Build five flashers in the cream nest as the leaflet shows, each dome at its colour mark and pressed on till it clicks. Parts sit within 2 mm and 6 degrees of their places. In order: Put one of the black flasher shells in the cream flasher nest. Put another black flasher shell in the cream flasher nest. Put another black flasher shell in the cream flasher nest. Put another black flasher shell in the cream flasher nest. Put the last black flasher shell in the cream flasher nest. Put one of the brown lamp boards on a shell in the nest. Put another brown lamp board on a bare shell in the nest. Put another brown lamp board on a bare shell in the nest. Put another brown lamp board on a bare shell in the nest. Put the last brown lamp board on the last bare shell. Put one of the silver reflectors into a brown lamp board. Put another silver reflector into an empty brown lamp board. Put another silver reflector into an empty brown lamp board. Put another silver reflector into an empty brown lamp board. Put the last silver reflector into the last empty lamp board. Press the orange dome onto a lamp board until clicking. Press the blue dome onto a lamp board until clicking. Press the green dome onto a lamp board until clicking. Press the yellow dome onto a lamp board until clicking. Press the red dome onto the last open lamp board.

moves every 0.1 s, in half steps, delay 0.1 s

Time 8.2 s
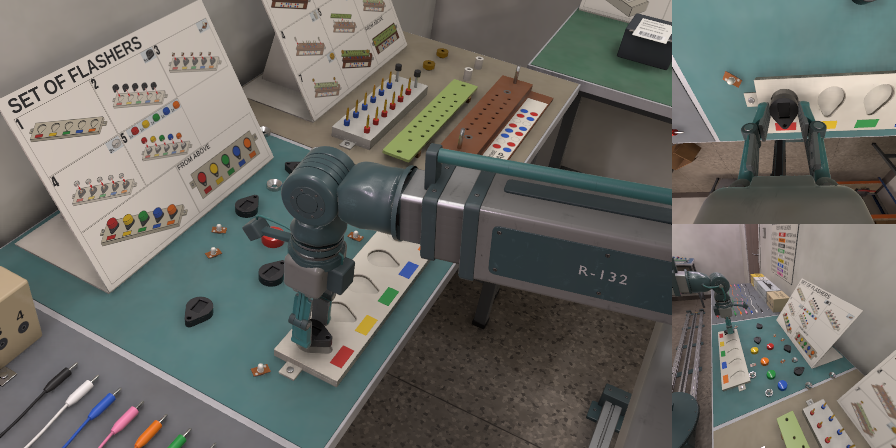C539 R504680417500600500551500586037e526620407

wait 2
R500508500
R500514500
R500520500
R500520500
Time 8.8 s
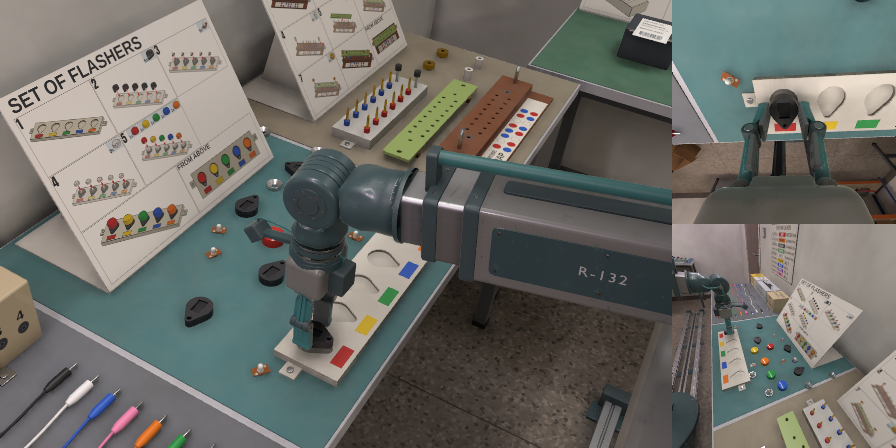C539 R504681417500600500551500586037e527621407

R500516500
R500512500
hold
hold
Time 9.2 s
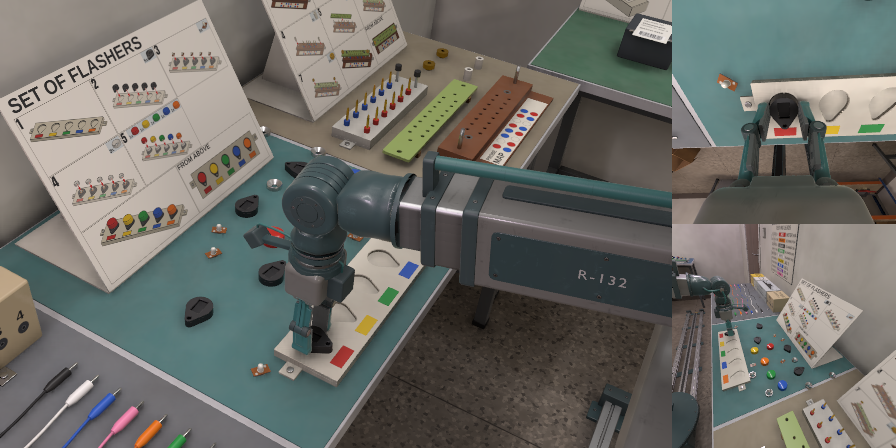C539 R504684417500600500551500586037e526623407

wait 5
R500502500
R500500500
hold
R500502500
R500504500
hold
hold
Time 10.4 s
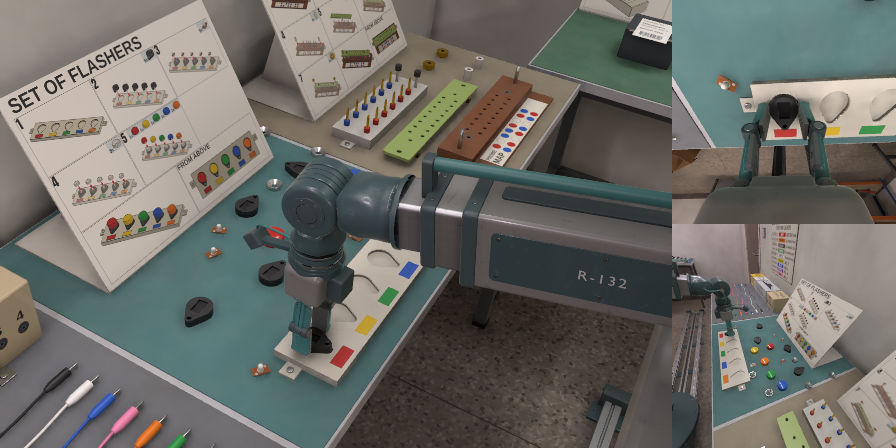C539 R504684417500600500551500586037e526624407

R498500501
R498496501
R498494501
hold
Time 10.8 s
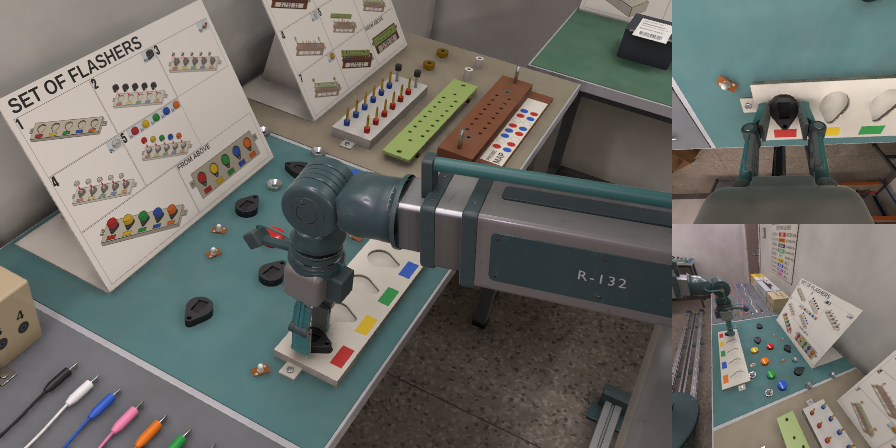C539 R504684417500600500551500586037e526623407

R498500501
R500506500
R500508500
R500508500
